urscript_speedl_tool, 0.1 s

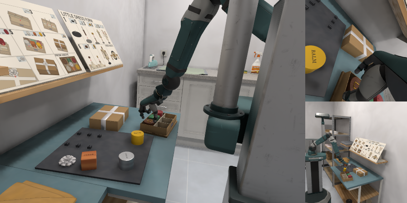R 2 350 845, 10 98 17, -85 -1 53, 34, tips 15 13 125, 15 80 125, 6 44 74. Base. Camera 439, 2 30 95, 100 -6 0

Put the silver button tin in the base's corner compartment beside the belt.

speedl(in_tool([0.119, -0.045, -0.016, 0.03, 0.46, 0.48]), a=5)
rq_move(165)
set_thumb([0.000, 0.000, 0.000])
set_index([0.000, 0.000, 0.000])
set_middle([0.000, 0.000, 0.000])
set_base([0.000, 0.000, 0.00])
